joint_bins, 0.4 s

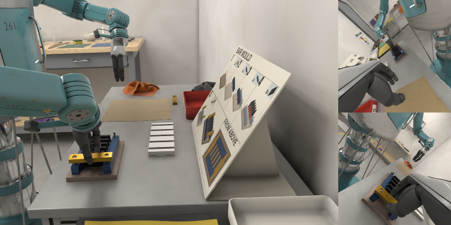R joints 41 61 -69 105 106 -48 -75, 336 -198 61, -1 15 -99, -7 99 15, 18, tips 15 29 124, 20 62 126, 4 62 125. L joints 45 72 -60 121 94 -53 -43, 345 234 152, -1 0 -100, -17 99 0, 36, tips 15 -21 124, 21 -72 125, 4 -73 125. Torso joints 373. Base. Camera 526 -821 383, 0 94 -34, 100 -1 -3

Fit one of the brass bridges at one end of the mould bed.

127 128 128 127 128 128 127 69 128 128 128 128 128 127 128 128 127 128 128 128 128 128 128 128 96 128 128 128 128 128 128 128 128 128 128 128 128 128
